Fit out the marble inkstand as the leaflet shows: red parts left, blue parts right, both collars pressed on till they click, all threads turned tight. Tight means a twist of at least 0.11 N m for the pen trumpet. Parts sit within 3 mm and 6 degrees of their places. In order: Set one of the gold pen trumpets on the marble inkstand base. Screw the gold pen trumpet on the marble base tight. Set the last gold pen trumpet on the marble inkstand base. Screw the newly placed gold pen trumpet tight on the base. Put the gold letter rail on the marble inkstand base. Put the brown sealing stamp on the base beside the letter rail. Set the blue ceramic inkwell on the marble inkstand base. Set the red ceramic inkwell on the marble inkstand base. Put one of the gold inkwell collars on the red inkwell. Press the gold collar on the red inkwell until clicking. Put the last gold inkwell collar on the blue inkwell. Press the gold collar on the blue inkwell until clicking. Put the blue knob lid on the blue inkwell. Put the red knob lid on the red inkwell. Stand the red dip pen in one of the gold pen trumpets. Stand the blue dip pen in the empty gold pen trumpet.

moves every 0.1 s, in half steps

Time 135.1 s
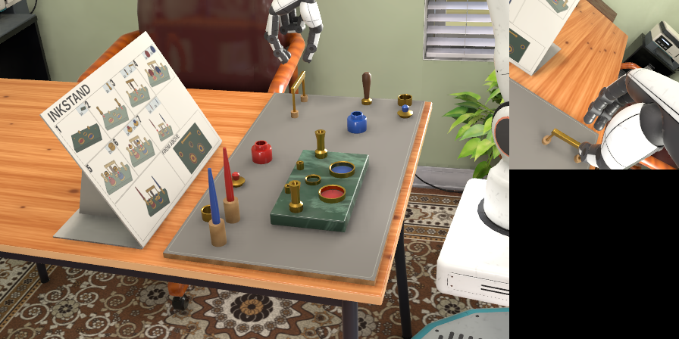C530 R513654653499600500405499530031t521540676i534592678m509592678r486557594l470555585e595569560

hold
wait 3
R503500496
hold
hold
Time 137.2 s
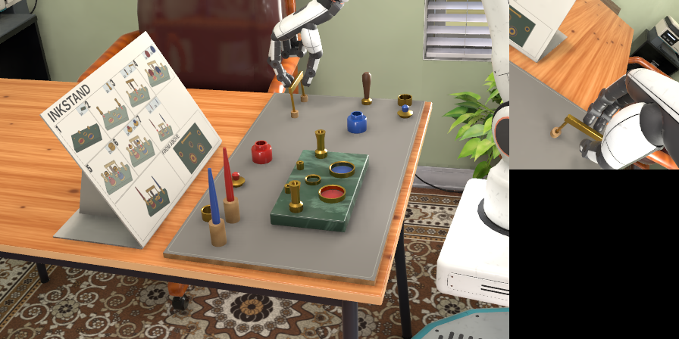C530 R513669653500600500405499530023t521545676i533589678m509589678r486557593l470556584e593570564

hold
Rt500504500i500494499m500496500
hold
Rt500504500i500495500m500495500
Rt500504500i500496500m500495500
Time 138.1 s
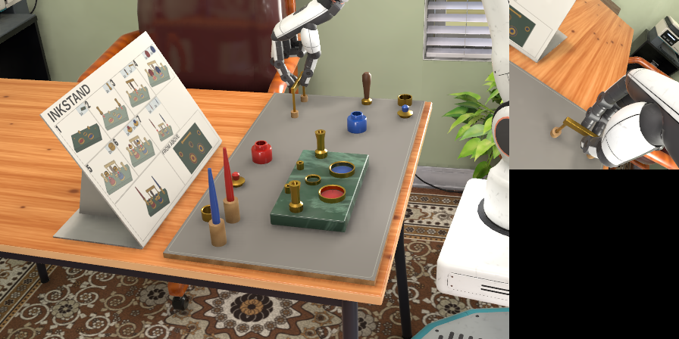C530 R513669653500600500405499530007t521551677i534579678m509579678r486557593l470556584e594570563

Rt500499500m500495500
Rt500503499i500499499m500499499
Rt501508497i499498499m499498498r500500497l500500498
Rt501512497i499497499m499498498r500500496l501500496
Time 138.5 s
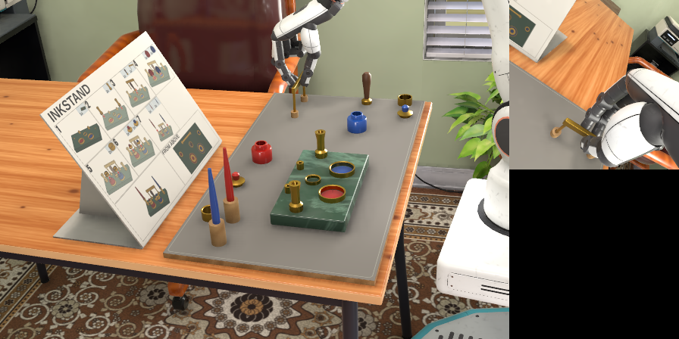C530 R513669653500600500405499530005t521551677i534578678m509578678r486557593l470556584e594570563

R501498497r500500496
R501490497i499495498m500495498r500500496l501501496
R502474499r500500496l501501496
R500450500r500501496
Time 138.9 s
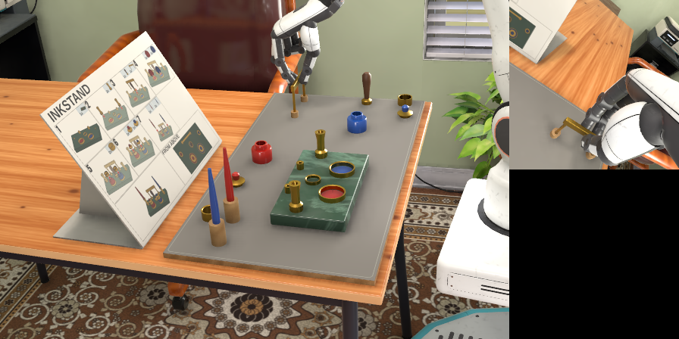C530 R513667653500600500405499530004t521553677i533578678m509578678r486557587l470557578e594570563

R500442500r500501496l500501497
R502450499r500501496l500501497
R501470497
Rr499501497l500501497
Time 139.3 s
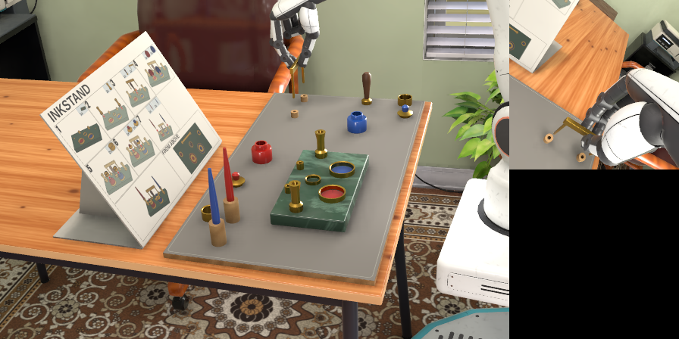C530 R513657653499600501405499530004t521553677i533578678m509578678r486558583l470558575e595569560

hold
R502500499r499502498l500501498
hold
R502494499500504500500
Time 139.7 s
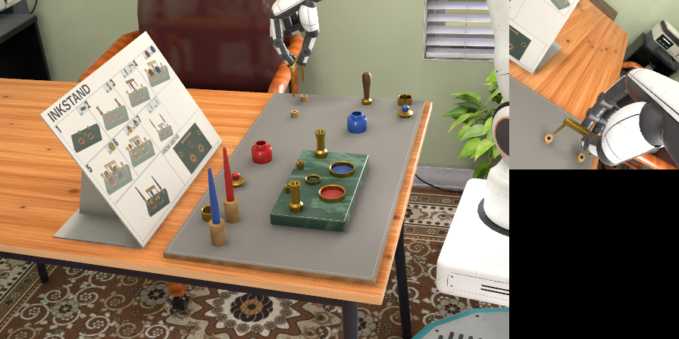C530 R513656653500600500405500530004t521553677i533578678m509578678r485560580l469559572e595569560

R501482497500512500500r500502499
R500470491500522500500
R500464479500532500500
R499466473502536499500
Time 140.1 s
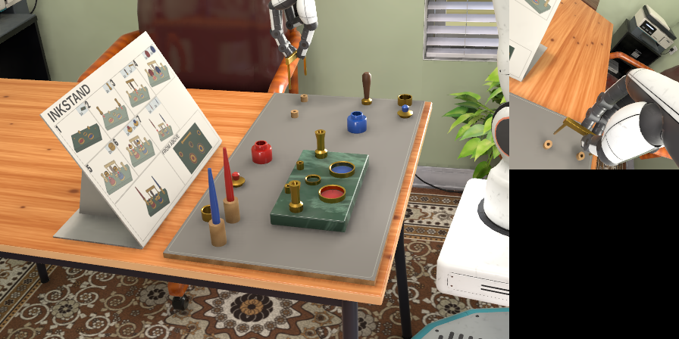C530 R513650650499600500412500548004t521553677i533578678m509578678r486561580l469559572e597567555

R499470469502534499500
R498476467502532499500
R498482467502532499500
R498486467499530498500
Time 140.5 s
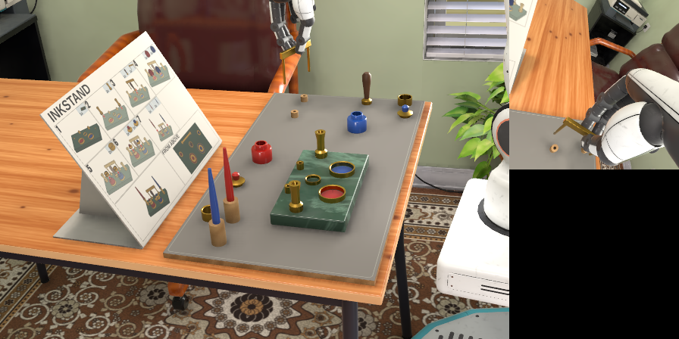C530 R512645643499600500427499569004t521553677i533578678m509578678r486561580l469559572e601564545

R498488464499528498500
R498490464502528499500
R497490463500530500500
R497492463499530498500
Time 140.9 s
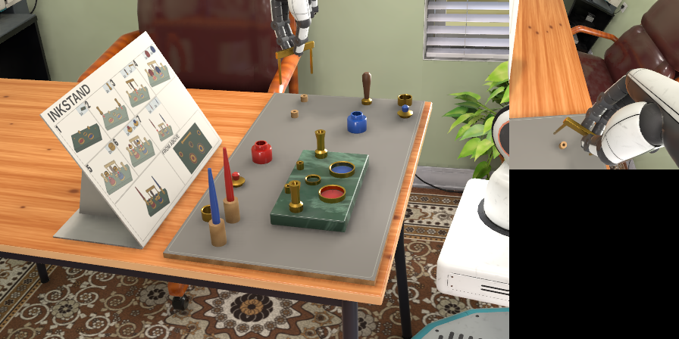C530 R512643636499600500445499583004t521553677i533578678m509578678r486561580l469559572e605563538

R497494463499530498500
R497494458499534498500
R497494454499538498500
R496494447499542498500
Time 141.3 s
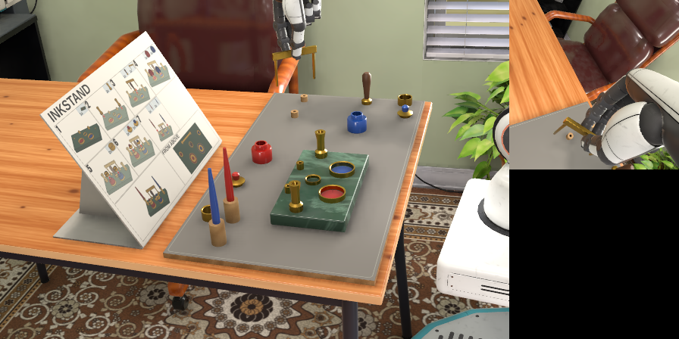C530 R511641626498600500470499595004t521553677i533578678m509578678r486561580l469559572e608562534

R496496440498548497500
R496498436498552497500
R495498434499554498500
R494500432498556497500
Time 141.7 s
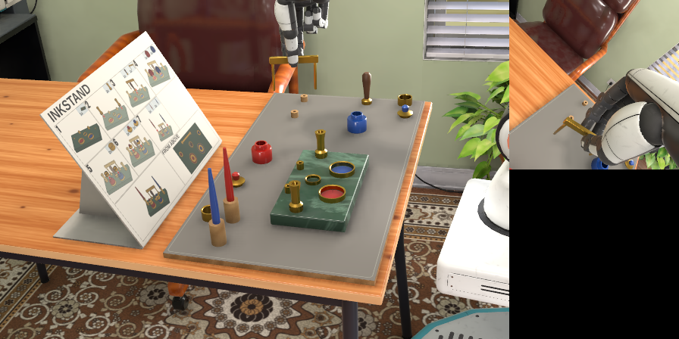C530 R510640612498600501510499600004t521553677i533578678m509578678r486561580l469559572e606562533

R493502430495556496500
R493504430496556497500
R495506429496556497500
R495508429494556497500
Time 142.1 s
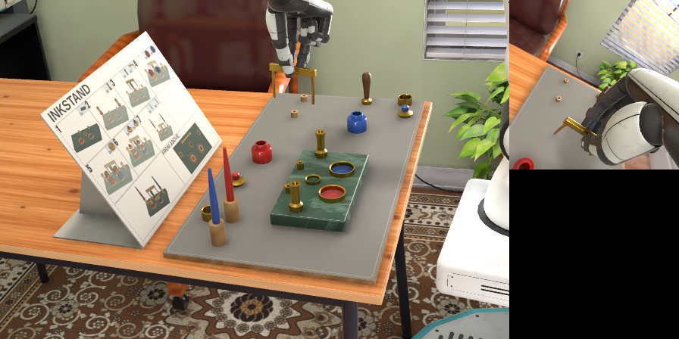C530 R509640597498600502550499586004t521553677i533578678m509578678r486561580l469559572e598563535

R493508430494556497500
R493510430494556497500
R496510431495556498500
R496514431495558498500
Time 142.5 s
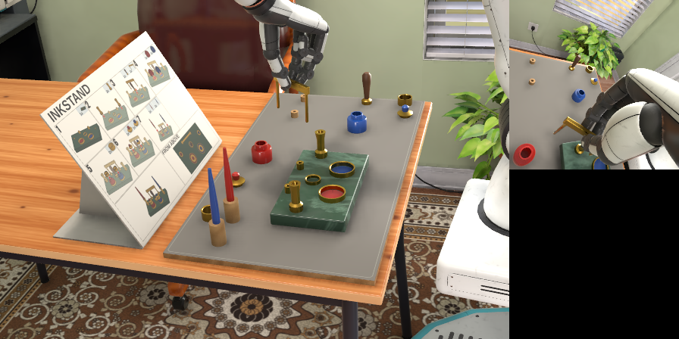C530 R508641583498600502582501558004t521553677i533578678m509578678r486561580l469559572e587566536

R496516431495558498500t500509497i499496499
R495520429495556498500
R496522431495556498500
R495528434495558498500
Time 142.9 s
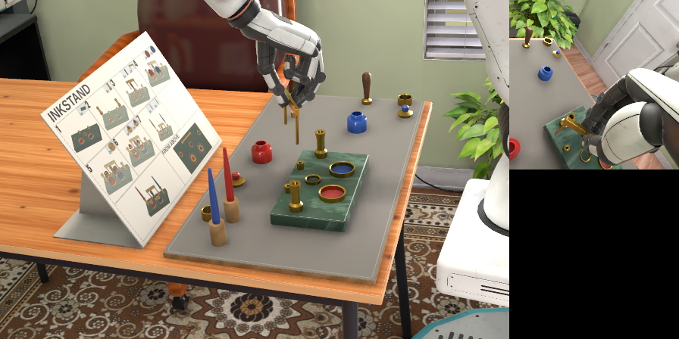C530 R507644568499600502598501518004t521553676i533578678m509578678r486561580l469559572e578569537

R498536439493556499500
R499544448494556501500
R501550461496554500500
R502550474496542500500
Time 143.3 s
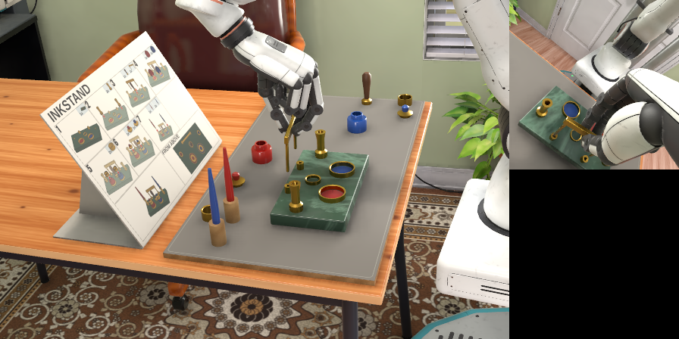C530 R507654558500600501597500477004t521553676i533578678m509578678r486561580l469559572e573571539

R502540487494524501500
R503524496495510503500
R502510499
hold
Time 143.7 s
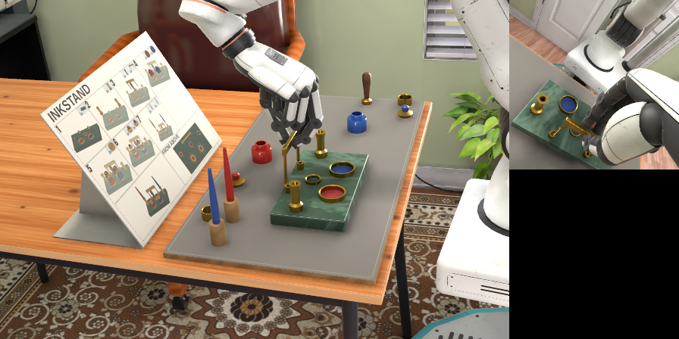C530 R507658557499600500595501470004t521553676i533578678m509578678r486561580l469559572e572572540

R502502499498500501500
hold
hold
R505502502
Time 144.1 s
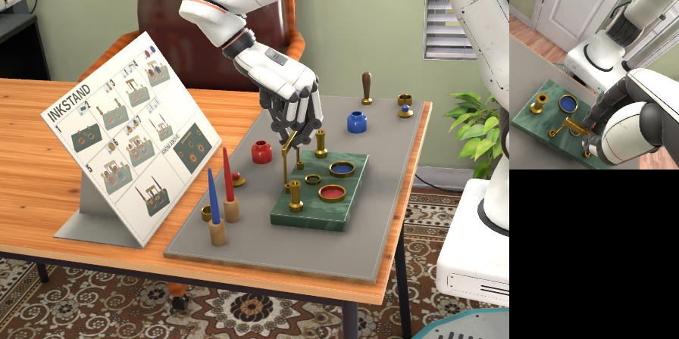C530 R507658557499600499595501470004t521553676i533578678m509578678r486561580l469559572e572572540

R505504502
R503504501
R502508499
R502512499
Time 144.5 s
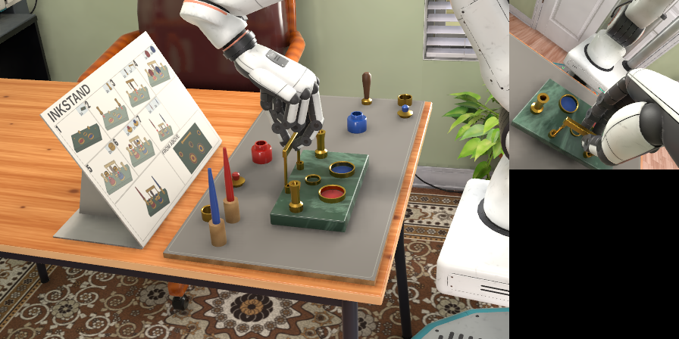C530 R507659557499600499595501470004t521553676i533578678m509578678r486561580l469559572e572572540

R503510501
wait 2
R502506499
hold
R502502499
R501498497
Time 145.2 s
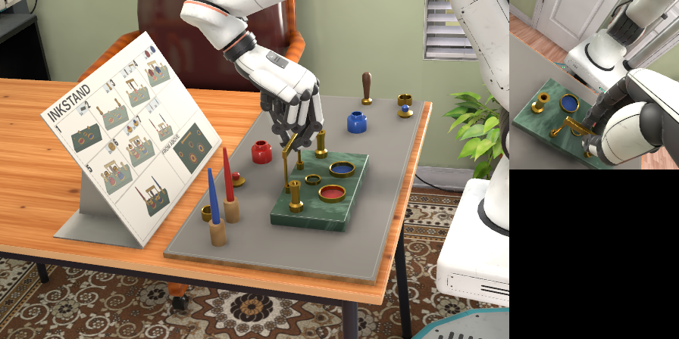C530 R507660557499600499595501470004t521553676i533578678m509578678r486561580l469559572e572572540

R501494497
R502490499
R503492501
hold
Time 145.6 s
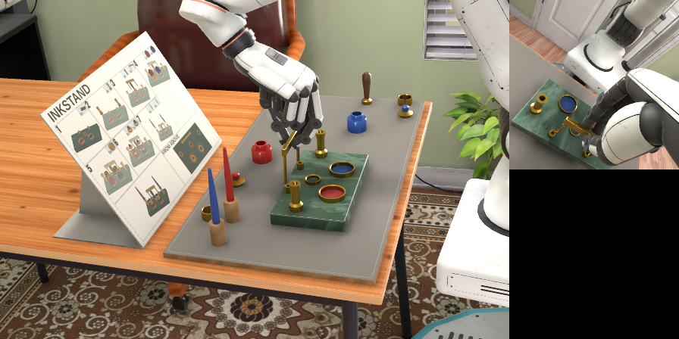C530 R507658557499600499595501470004t521553676i533578678m509578678r486561580l469559572e572572540

hold
hold
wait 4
R502502503498498497500
R502504503499498494500
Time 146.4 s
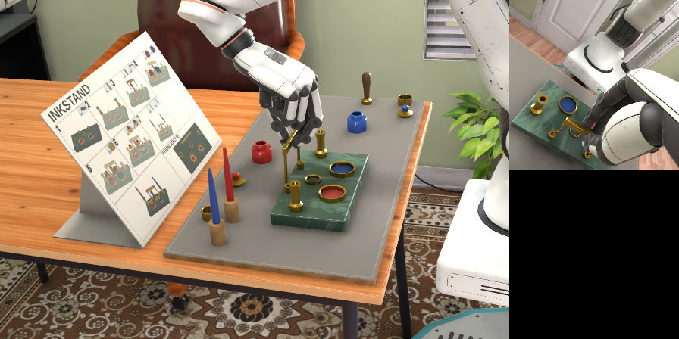C530 R507658557501600498596499471004t521553676i533578678m509578678r486561580l469559572e571572540

R502506503500498496500
R503506501
R503510498
R503512498
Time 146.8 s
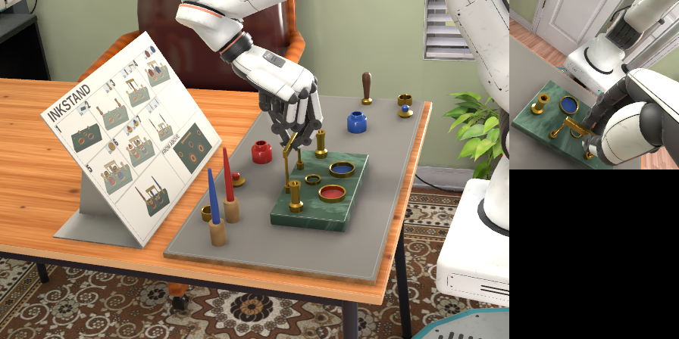C530 R507660557502600499596497471004t521553676i533578678m509578678r486561580l469559572e570573540

R503508501
hold
hold
hold
R503506501
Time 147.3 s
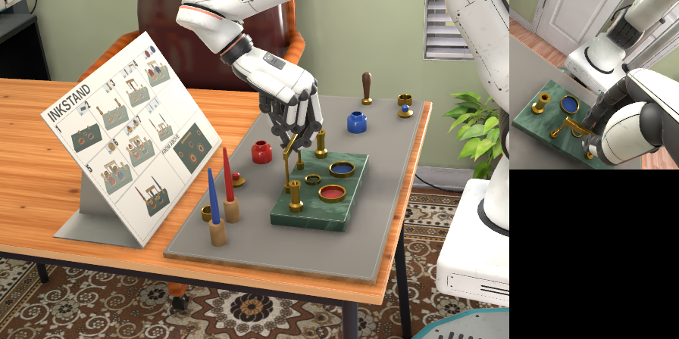C530 R507660558502600499596498471004t521553676i533578678m509578678r486561580l469559572e569573540

R503512501
R503516501
R502514499
R502508499500500500500
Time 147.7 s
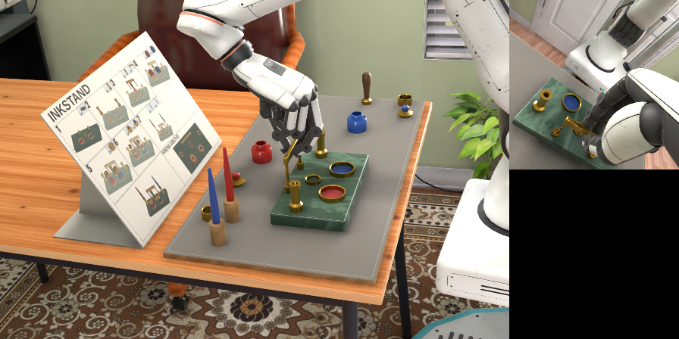C530 R507663558502600499596497471004t521553676i533578678m509578678r486561580l469559572e569574541

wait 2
Rt500504499i500498499m500497499
Rt500499500i500499500m500499500
Ri500501500m500501500
Rt500499500i500502500m500502500
Rt500499500i500503500m500503500
Rt500497500i500503500m500503500
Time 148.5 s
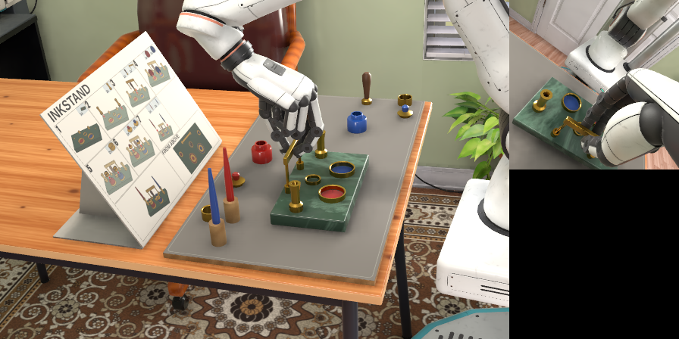C530 R507663557502600499596497472008t521551676i534580678m509580678r486561580l469559572e569574541

Rt500492500i500509500m500510500r500497504l501498504
Rt500489500i500512500m500512500r500496505l500498505
Rt500492500r500497509l501498508
Rr500499507l501499506
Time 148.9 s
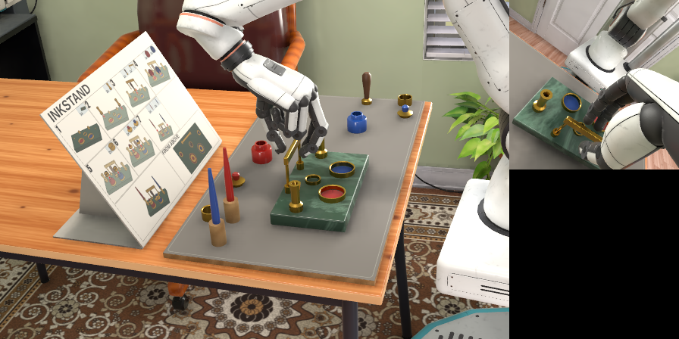C530 R507663557502600499596497472029t521541676i533592678m509592678r486557585l469557577e569574541

Rr500500506l500500504
Rl500500502
R504492503r500500503l500500502
R505476504r500500503l501499503
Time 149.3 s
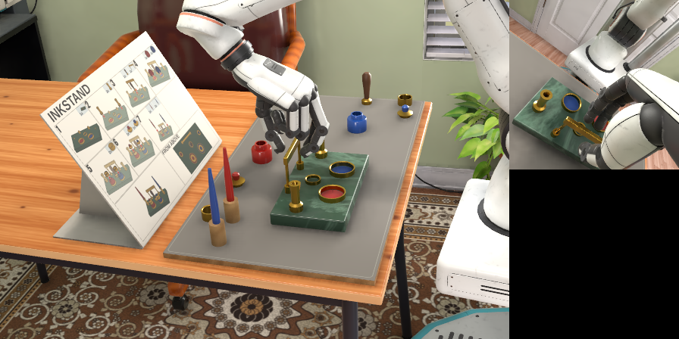C530 R507663558503600499596497472032t521540676i534593678m509593678r486557592l469556582e569574541

R515462523500496500500
R531456556500492500500
R543462581500490500500
R549474592500488500500
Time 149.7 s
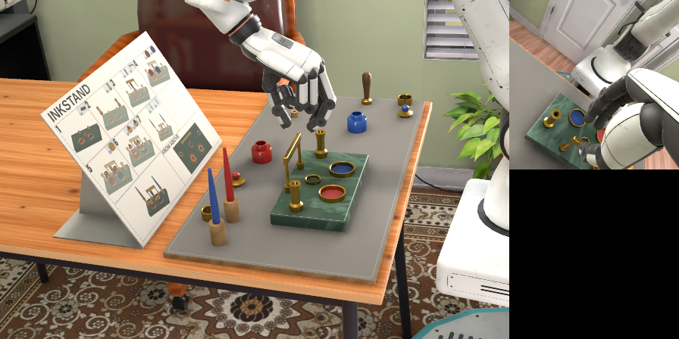C530 R512653568501600498597498477032t521540676i533593678m509593678r486557594l470556584e574571542

R553488594500486500500
R553494596502486499500
R554498598502486499500
R553500596502486499500
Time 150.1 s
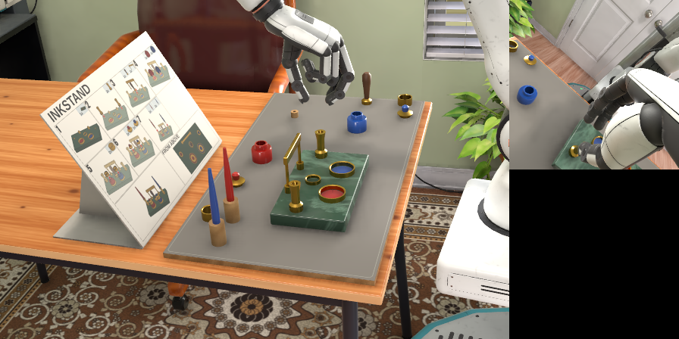C530 R522651590501600498599499487032t521540676i533593678m509593678r486557594l470556584e580569546

R553502594503486498500
R553504594503486498500
R552504597503486501500
R552502597503486501500
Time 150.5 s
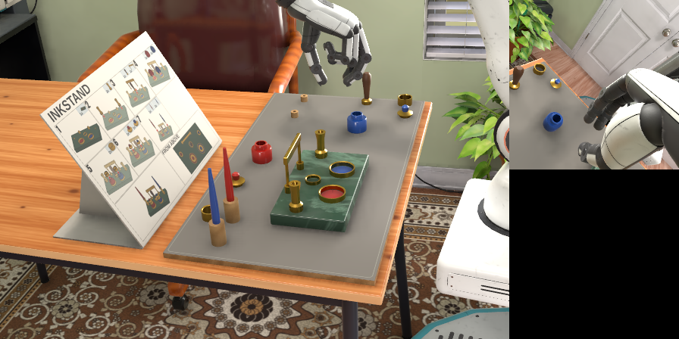C530 R533651610500600498600500497032t521540676i533593678m509593678r486557594l470556584e583569550

R553502599504484500500
R553504594504486500500
R553506594503486501500
R551506595503486501500
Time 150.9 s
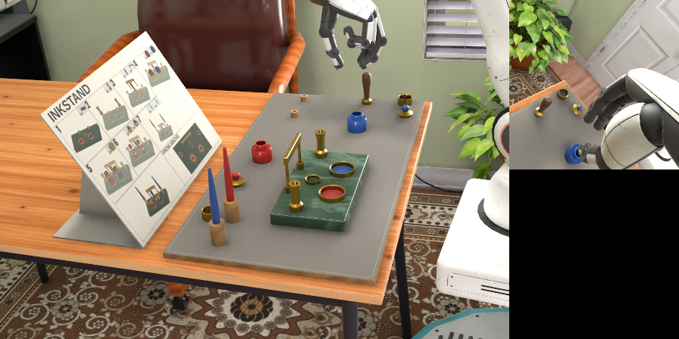C530 R544651632500600498600501509032t521540676i533593678m509593678r486557594l470556584e585570556

R549510592504486500500
R548516586504488500500
R538520568504490500500
R523522542
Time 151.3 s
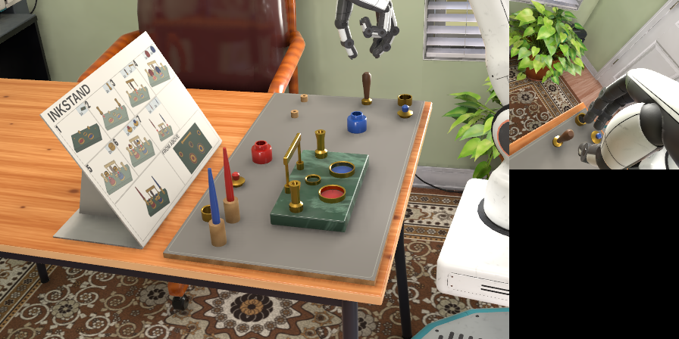C530 R553653651499600498598501518032t521540676i533593678m509593678r486557594l470556584e586572562

R512518518504496500500
R506510506
hold
hold
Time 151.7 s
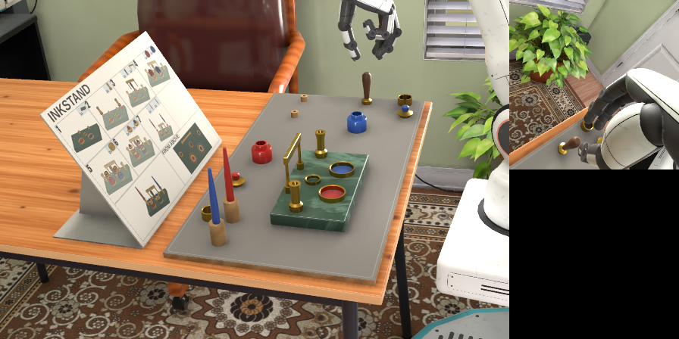C530 R554656653499600500598501519032t521540676i533593678m509593678r486557594l470556584e586572563

R499502498500500500500
hold
R502508499
R502518499
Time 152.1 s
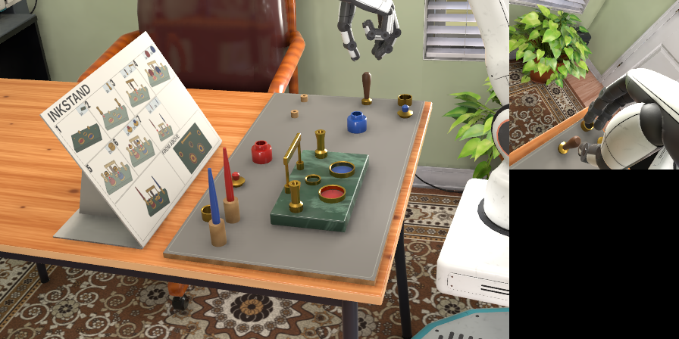C530 R554656653499600500598501519032t521540676i533593678m509593678r486557594l470556584e586572563

R501536497
R501554497
R501556497
R499544498
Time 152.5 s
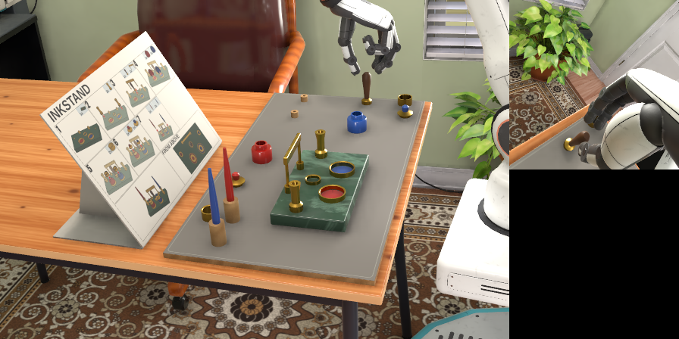C530 R554666653500600499598500519032t521540676i533593678m509593678r486557594l470556584e584574565

R501530497
R502518499
R502510499
hold
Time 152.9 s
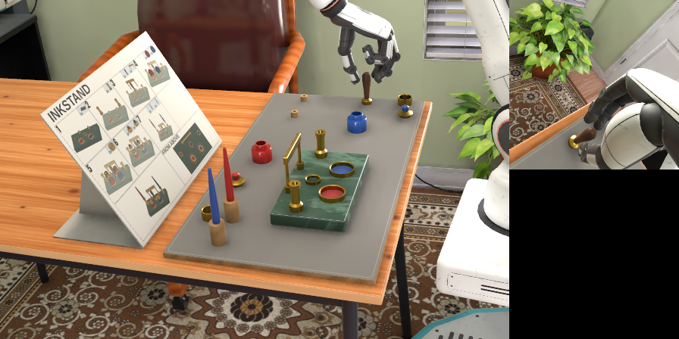C530 R554671653499600500598501519032t521540676i533593678m509593678r486557594l470556584e584574566

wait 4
R501502497
hold
hold
hold
Rt500505500i500495500m500494500
hold
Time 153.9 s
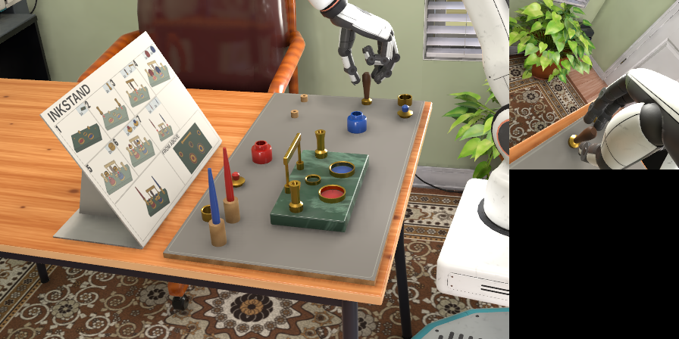C530 R554671653499600500598501519027t521542677i534591678m509590678r486557594l470556584e584574566

Ri500494500m500494500
Rt500504500i500494500m500494500
Rt500504500i500494500m500494500
R501500497t500504500i500494500m500494500
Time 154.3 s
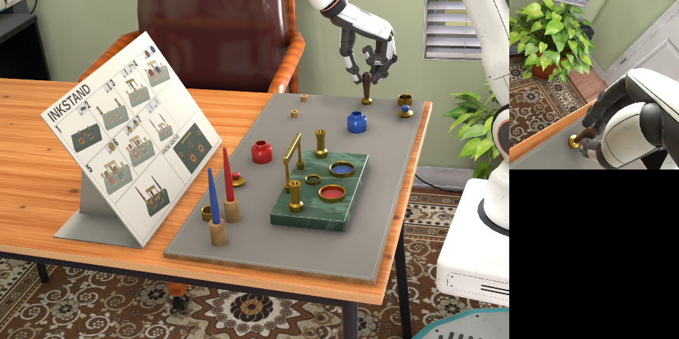C530 R554671653499600500598501519015t521547677i534584678m509582678r486557594l470556584e584574566

Rt500501500i500494500m500494500
Rt500501499i500498499m500499499
Rt501506498i499498498m499498498r500500498l500500499
Rt501511497i499498498m499498498r500500496l501500496
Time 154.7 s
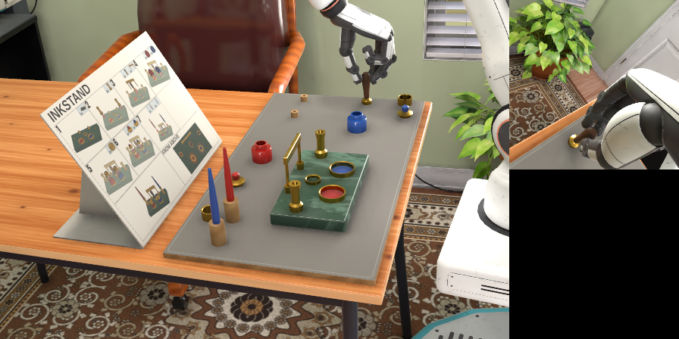C530 R554671653499600500598501519013t521547676i534582678m509581678r486557593l470556584e584574566

R502494499t501512497i499496498m500496498r500500496l501501496
R502482499t501510498i499495499r500500496l501501496
R497462490500498500500m500496498r500500496l501501496
R492438477500496500500t500508498r500500496
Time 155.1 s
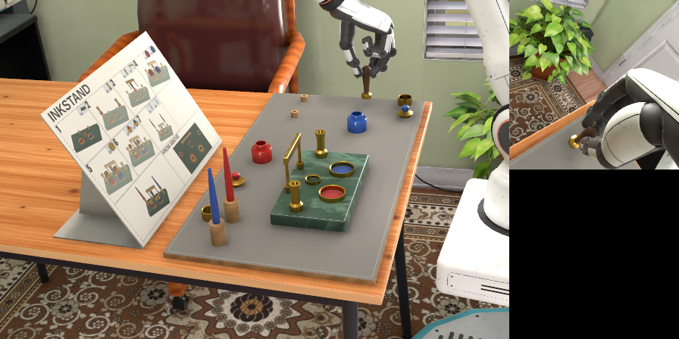C530 R553665652499600500598501521012t522549676i534582678m509581678r486557587l470557578e585573564

R484426459500490500500r500501496l500501497
R477430437500484500500r500501496l500501497
R470446421500480500500
R466460414499478498500r500501496l500501497
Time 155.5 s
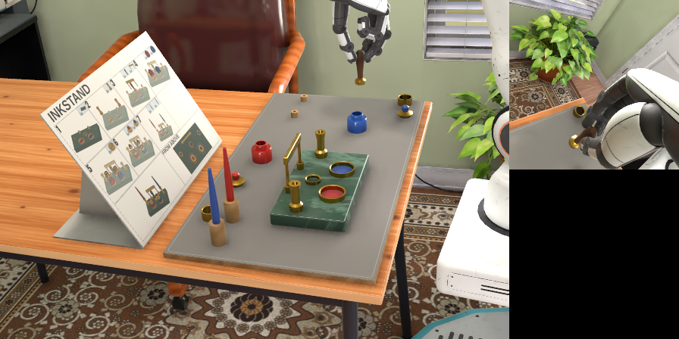C530 R548650637499600500594501533012t522549676i534582678m509581678r486558583l470558575e590568553

R463472409499478498500
R463480404498476501500
R463484404498476501500r499502498l500501499
R464488406497476499500
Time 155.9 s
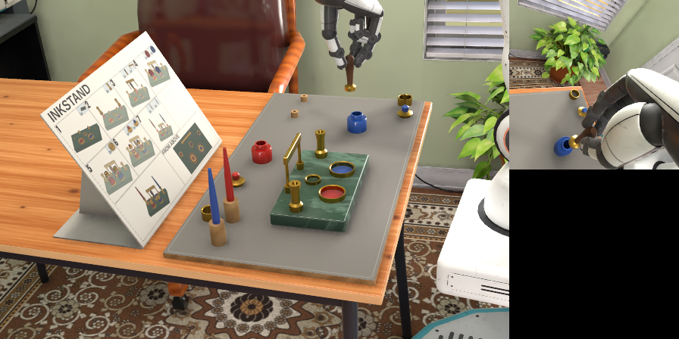C530 R540646617500600501587500549012t522549676i534582678m509581678r486560580l469559573e597564541

R463494404497476499500
R463498404498476501500
R462500402497476502500
R461500405496476500500
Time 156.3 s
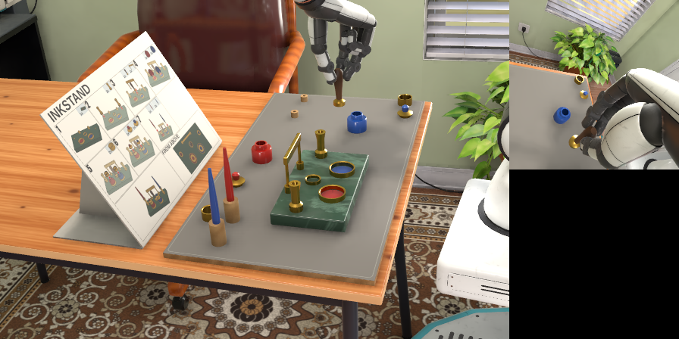C530 R531645595500600501576500564012t522549676i534582678m509581678r486560580l469560572e603562534

R460502403497476499500
R462506407498476501500
R463510404497476502500
R464512406497476502500
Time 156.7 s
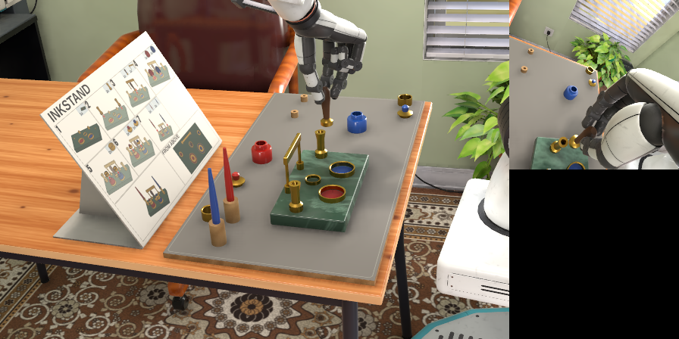C530 R523645574500600501563499577012t522549676i534582678m509581678r486560580l469560572e606562531

R464522406497476502500
R464536410497476502500
R470548425496480500500
R479554450496488500500
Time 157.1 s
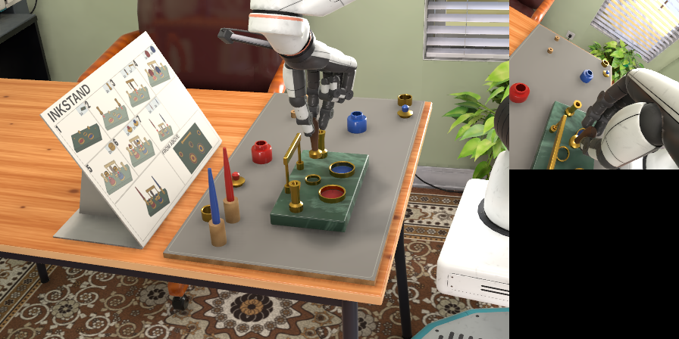C530 R516653556501600501550499586012t522549676i534582678m509581678r486560580l469560572e604562530

R489550476497494502500
R498538492
R500524500
hold
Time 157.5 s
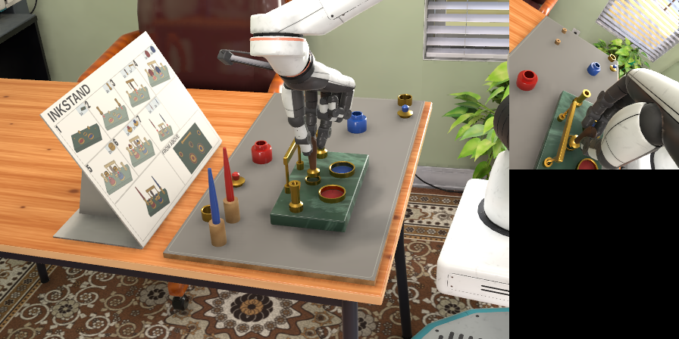C530 R515660554500600500549500587012t522549676i534582678m509581678r486560580l469560572e601563530

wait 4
R501502502
hold
R501502502
hold
hold
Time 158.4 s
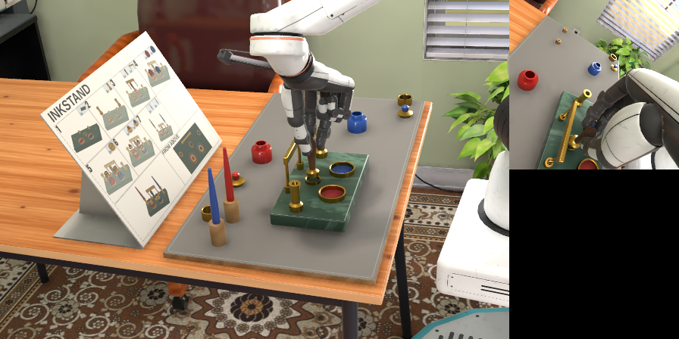C530 R515660554500600500549501587012t522549676i534582678m509581678r486560580l469560572e601563530

R503508501501498502500
R504512503502498503500
R504510503502500503500
R503506501
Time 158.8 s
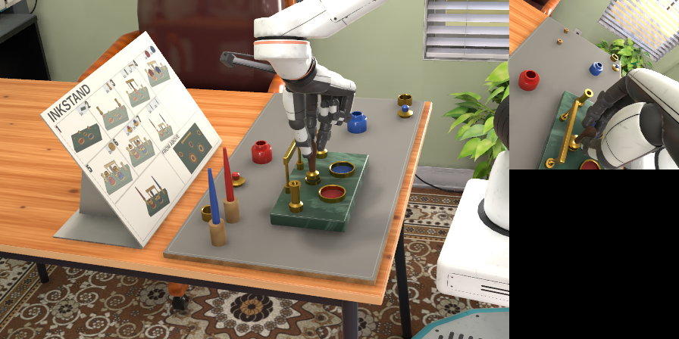C530 R515662554498600501548500588012t522549676i534582678m509581678r486560580l469560572e601563530

R502506499
R500508500
R501512502
R503512501t499509497i499494498m500497499r500501499
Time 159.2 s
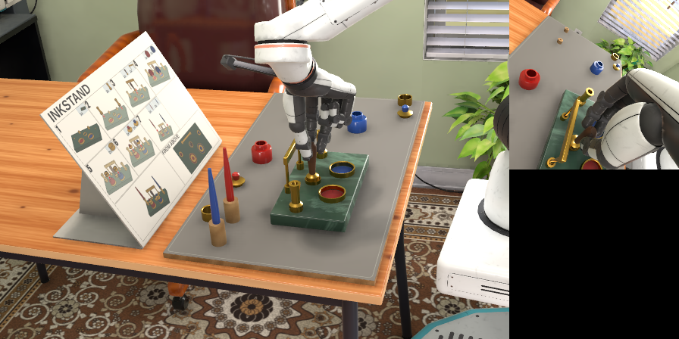C530 R515664554498600501548500588012t522549676i534582678m509581678r486560580l469560572e601563530

R503508501
hold
hold
Rt500504499i499497499m500498499
